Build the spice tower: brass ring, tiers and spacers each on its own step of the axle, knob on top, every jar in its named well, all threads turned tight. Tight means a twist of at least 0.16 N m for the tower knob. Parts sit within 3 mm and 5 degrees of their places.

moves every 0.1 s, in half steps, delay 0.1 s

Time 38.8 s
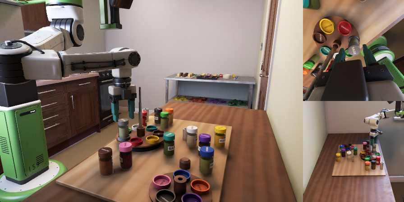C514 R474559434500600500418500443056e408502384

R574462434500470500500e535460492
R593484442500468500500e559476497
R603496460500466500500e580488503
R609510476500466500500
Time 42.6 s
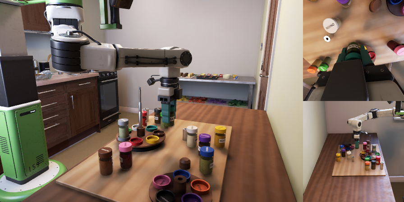C514 R515563442500600500451500413041e448501392

R472484601
R453498591e524518517
R438514579
R439536559
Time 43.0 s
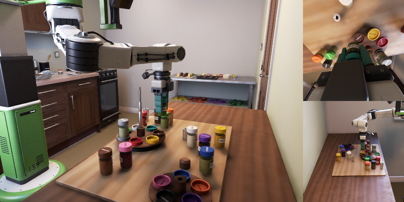C514 R504564461500600500452500413041e453503395

R447552538
R468548518
R487534507
R496518500
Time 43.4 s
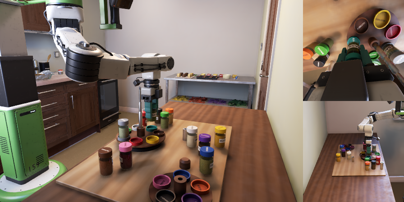C514 R499572464500600500451500413041e452509396

R500508500
hold
R500500500
hold
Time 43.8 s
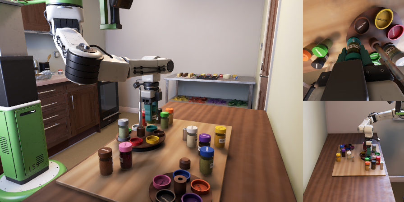C514 R499574464500600500451500413041e451510396

hold
hold
R500510500
R500522500
R498526500e492520503
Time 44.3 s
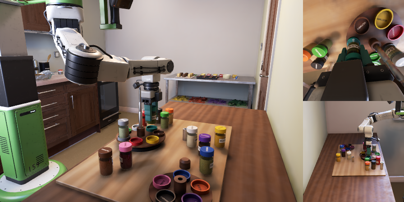C514 R499575464500600500452500413041e451511397

R498524498
R500520500
R500516500500500500515
R500508500
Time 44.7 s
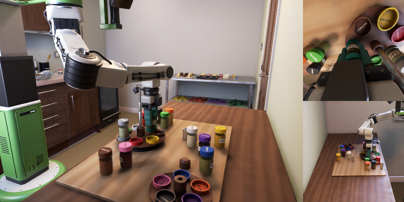C514 R498581464500600500452500413041e450514397

R500502500
hold
hold
hold
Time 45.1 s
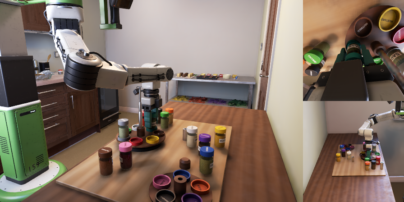C514 R499581464500600500451500413056e450514397

hold
hold
R500484500
R500466500
R500438498
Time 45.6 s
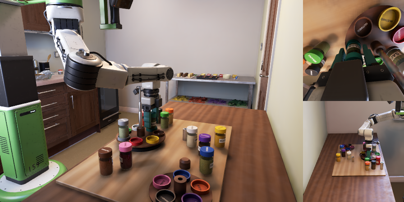C514 R499578464500600500452500413056e451512397

R504414496e511460491
R522406484
R543414473
R565434457
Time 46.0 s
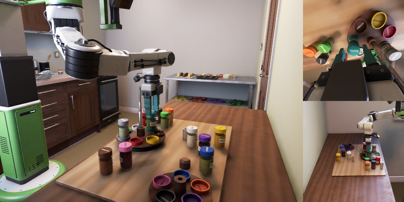C514 R502562462500600500451500413056e453502395

R581458447
R589480442e521484509
R592496440
R590514440
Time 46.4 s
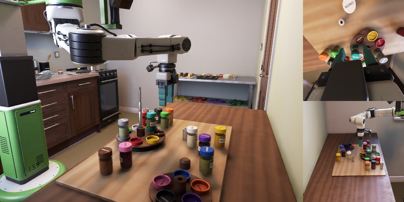C514 R522554449499600500452500413056e458497396

R587526444
R574548452
R555564464
R531558479
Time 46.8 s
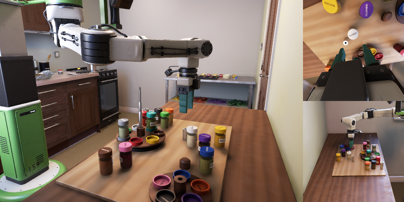C514 R537563439499600501452500413056e464499401

R511542491
R502522498
R500510500
hold
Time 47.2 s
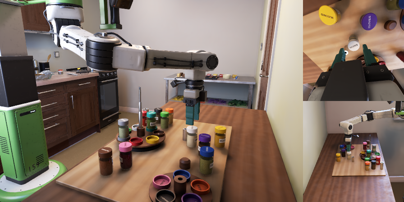C514 R539569438500600500452500413056e465502402

hold
hold
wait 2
R498516500
R498532500
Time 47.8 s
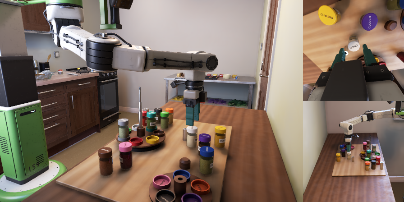C514 R539570438500600500452500413056e465503402

R500552500
R500560500e499538512
R500556500
R500538500500500498478
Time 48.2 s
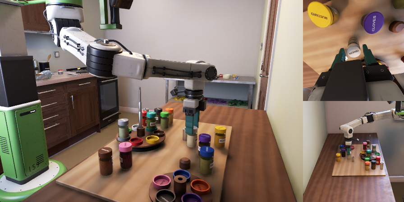C514 R539582438500600500452500413056e464509404

R500520500
R500510500
hold
hold
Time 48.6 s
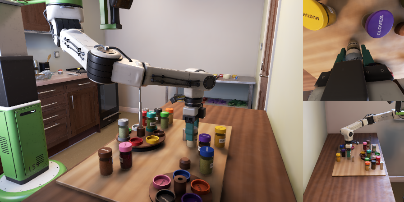C514 R539585438500600500452500413041e464511405

hold
R498486500
R498466502
R495436505500498500490
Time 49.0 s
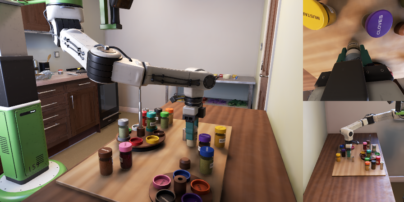C514 R539580438501600500452501412041e464509404

R488416513500494502500
R470412531500488502500
R454420549500480500500
R439434561500474500500e486476484
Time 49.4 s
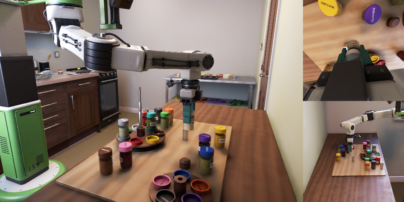C514 R533564444500600500459500409041e463500400

R432448567500472500500
R423460570500470502500
R418468567500468502500
R410474560502468500500
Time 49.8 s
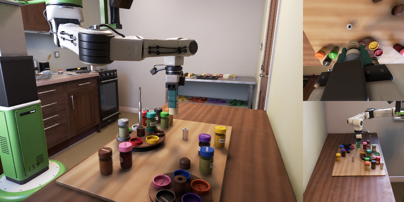C514 R515554460501600499483500401041e461496398

R405480551502468500500e479502488
R399488541500466502500
R396498530500466502500
R399516516500470502500
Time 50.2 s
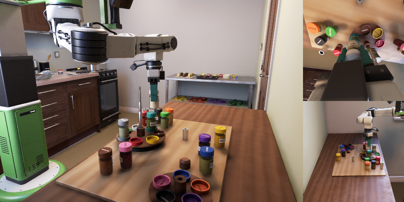C514 R496552467501600500505499400041e455496395

R411536506502474502500
R441560501502482500500e461540491
R470574499500490500500e472548499
R490562501
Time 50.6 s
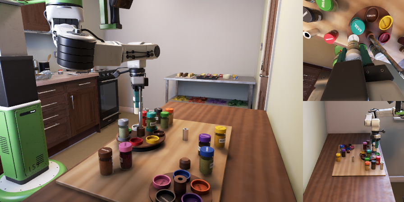C514 R483566467500600500519500402041e448503392

R498540500
R500520500
R500508500
hold
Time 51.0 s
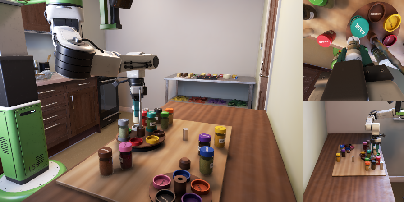C514 R483570467500600500519500402041e447506393

hold
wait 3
R500510500
R500522500
R500526500
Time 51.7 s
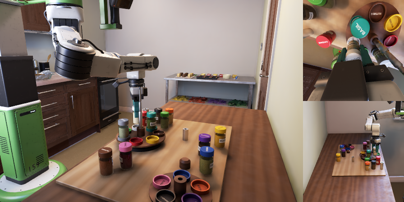C514 R483573467500600500519500402041e447507393

R500524498
R500520500
R500516500500500500515
R500508500
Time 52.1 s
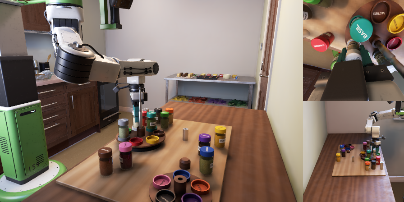C514 R483577467500600500519500402041e446509393

hold
hold
hold
hold
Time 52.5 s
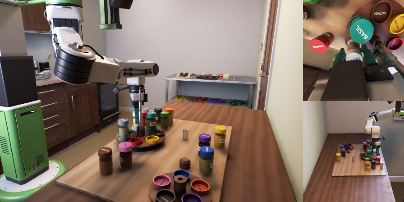C514 R483577467500600500519500402056e446509393

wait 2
R500486500
R500466500e500490496
R500438502e507476495
R499418508e517464496
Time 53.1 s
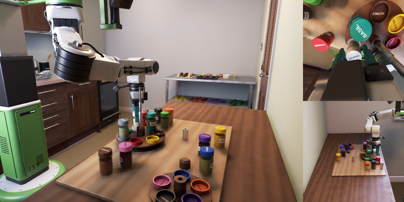C514 R483570467500600500519500402056e447506393

R503418525
R509434543
R514470566
R519506583
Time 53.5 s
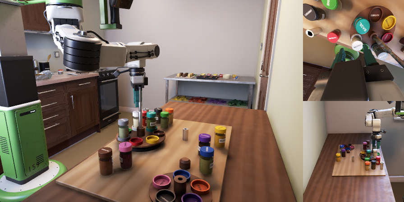C514 R484557474500600500519500402056e459500397

R517538582
R514552570e556544559
R509548545
R504534521
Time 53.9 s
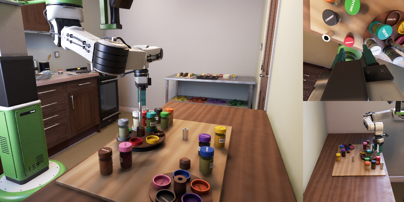C514 R487565490500600500519500402056e471508409

R502518504
R500508502
hold
hold
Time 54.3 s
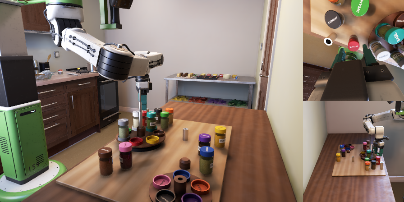C514 R488569491500600500519500402056e471509410

hold
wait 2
R500512498
R500524498
R500542498
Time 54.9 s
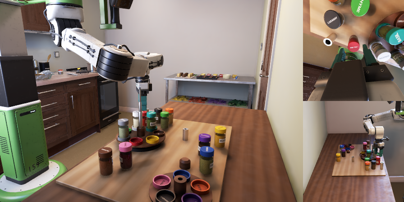C514 R488571491500600500519500402056e471510410

R500554498
R500560500e486534502
R500558502e485536504
R498546500
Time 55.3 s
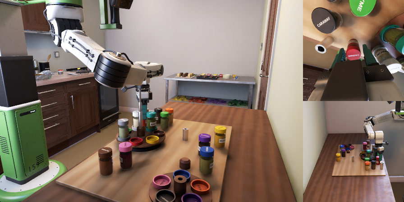C514 R488584491500600500519500402056e468517411

R500530500500500500478
R500516500
R500510500
hold
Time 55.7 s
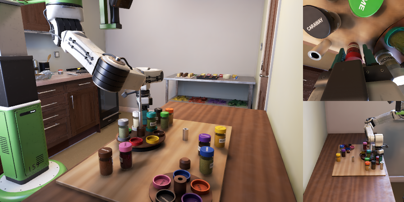C514 R488587491501600500519500402056e467518411

hold
R502500500500500500500
hold
hold
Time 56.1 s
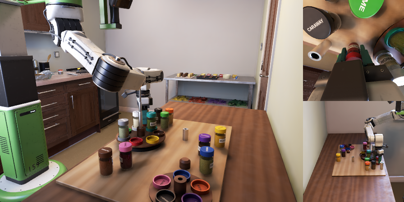C514 R489587491501600500519500402042e468518411

R500502498
hold
R502500500
R502500500500500500500e508490501
Re512480499
R500500500500500500490e496504500
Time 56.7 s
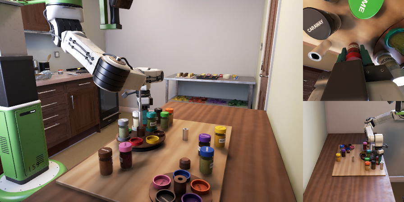C514 R489587491501600500519500402042e469516411

hold
R500500500e500500500
Re522464501
Re538438504
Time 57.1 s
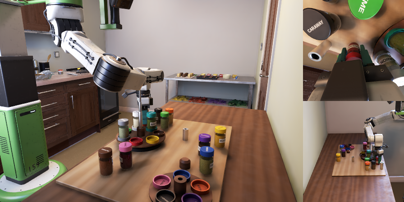C514 R489587491501600500519500402042e470515411

Re543428509
Re543428515
Re542428521
Re539430525
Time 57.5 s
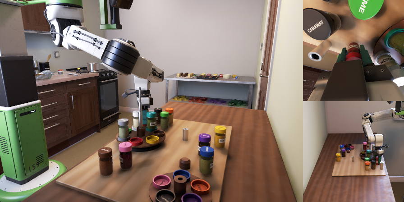C514 R489587491501600500519500402042e479499414

Re537432528
Re535434532
hold
Re509484511
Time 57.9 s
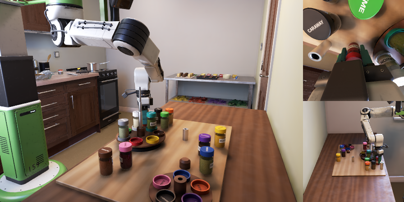C514 R489587491501600500519500402042e485487419

hold
hold
R500484500
R500464500
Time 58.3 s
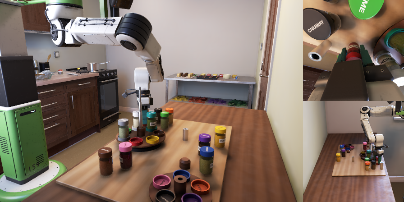C514 R489586491501600500519500402042e486485420

R500434500
R496410498
R484400484500502500500
R470404466500506500500
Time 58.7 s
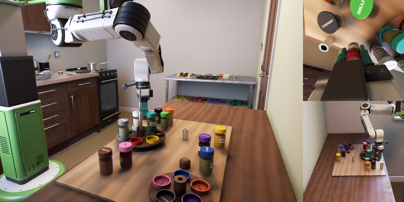C514 R488572490501600500519500402042e482472416

R456420447500510502500
R444438431500514502500
R439456418500514500500
R440468410500514500500
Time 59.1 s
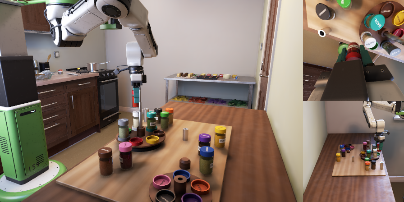C514 R477555475501600500510500400042e465458403

R451476402500516502500e363468430
R466482397500516502500e347498430
R490488394500516502500e353506445
R512492393500516500500
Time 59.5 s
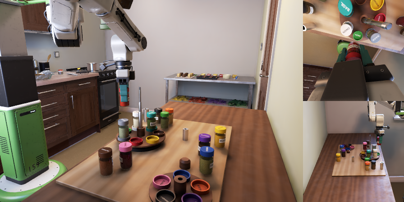C514 R469551454500600500498500400042e434455389

R538502398498516500500
R555514408498516500500
R561536427500514500500
R553556446500510500500
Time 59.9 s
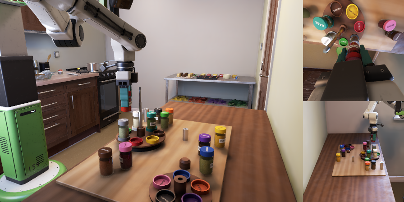C514 R478553436500600500488500401042e424458386

R532578471
R513586489498502500500
R502570500
R500544502
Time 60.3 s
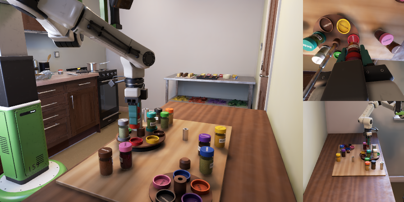C514 R484569430500600500484500401042e430470385

R500520502
R500508500
hold
hold
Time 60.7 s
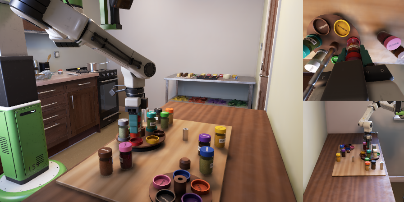C514 R484574430500600500484500401042e430472384

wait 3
R502508502500500498500
R504518502500500496500
R504522500
R502522498
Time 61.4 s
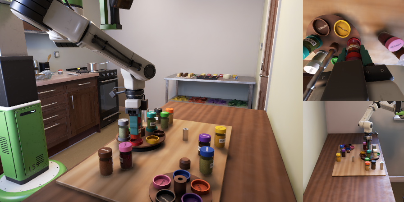C514 R484576431501600500484500401042e431475384

R500518500
R498514500500500498514
R500506500
hold
